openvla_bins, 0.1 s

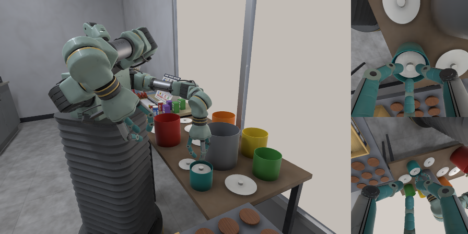R -100 41 551, 36 67 65, 17 -73 66, 28, tips 0 -22 146, 19 11 147, -19 11 147. L 107 169 834, 4 95 30, 78 -22 59, 27, tips 0 22 146, 19 -11 146, -19 -11 147. Base. Camera 589, -3 -94 -34

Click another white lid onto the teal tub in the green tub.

128 128 128 128 128 128 51 128 128 128 128 128 128 128 128 128 123 128 144 129 128 128 50 128 128 128 128 128 128 128 128 128 128 128 128
